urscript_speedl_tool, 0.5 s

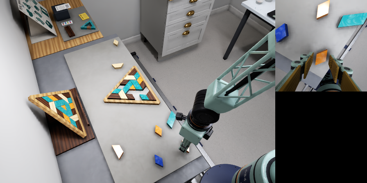R 220 867 315, 1 100 0, 63 0 78, 50. Base. Camera 926, -1 81 58, 100 1 0

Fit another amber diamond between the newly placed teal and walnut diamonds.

speedl(in_tool([0.000, 0.001, 0.018, 0.00, 0.00, 0.00]), a=5)
rq_move(182)
set_base([0.000, 0.000, 0.000])
